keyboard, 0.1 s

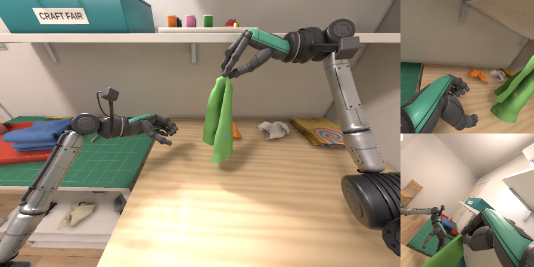R 68 70 361, -71 70 8, -70 -71 6, 0, tips 13 39 125, 21 50 125, 2 48 126, -13 47 122, -28 49 109. L -98 266 363, 82 57 -8, -10 0 -100, 57, tips 15 -11 124, 21 -83 125, 4 -83 125, -12 -84 121, -28 -85 110. Base. Head 0 20. Camera 410, 0 58 81, 100 0 0

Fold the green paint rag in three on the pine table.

-
